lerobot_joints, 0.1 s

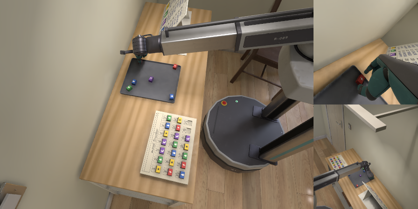R joints -15 77 273 -38 -77 94, 811 87 35, 0 0 -100, 33 -94 0, 17, tips 15 22 122, 15 73 123, 7 36 86, -8 31 78, -18 32 70. Torso joints 705. Base. Camera 496 779 855, 14 -47 -87, -95 -31 1
{"j1.pos": -14.7, "j2.pos": 77.0, "j3.pos": 273.2, "j4.pos": -38.1, "j5.pos": -76.9, "j6.pos": 94.0, "grip.pos": 19, "thumb_x.pos": 14.9, "thumb_y.pos": 22.3, "thumb_z.pos": 121.8, "index_x.pos": 15.4, "index_y.pos": 73.1, "index_z.pos": 123.0, "middle_x.pos": 6.6, "middle_y.pos": 36.3, "middle_z.pos": 86.3, "ring_x.pos": -8.4, "ring_y.pos": 31.2, "ring_z.pos": 78.1, "little_x.pos": -18.4, "little_y.pos": 32.0, "little_z.pos": 70.5, "t1.pos": 704.6, "forward.pos": 0.0, "left.pos": 0.0, "turn_left.pos": 0.0}

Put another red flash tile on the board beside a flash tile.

{"j1.pos": -14.7, "j2.pos": 76.5, "j3.pos": 274.0, "j4.pos": -38.1, "j5.pos": -76.4, "j6.pos": 94.4, "grip.pos": 13, "thumb_x.pos": 14.9, "thumb_y.pos": 27.3, "thumb_z.pos": 121.8, "index_x.pos": 15.4, "index_y.pos": 69.1, "index_z.pos": 123.0, "middle_x.pos": 6.3, "middle_y.pos": 36.2, "middle_z.pos": 85.7, "ring_x.pos": -8.4, "ring_y.pos": 31.3, "ring_z.pos": 77.3, "little_x.pos": -18.1, "little_y.pos": 32.1, "little_z.pos": 70.2, "t1.pos": 704.6, "forward.pos": 0.0, "left.pos": 0.0, "turn_left.pos": 0.0}
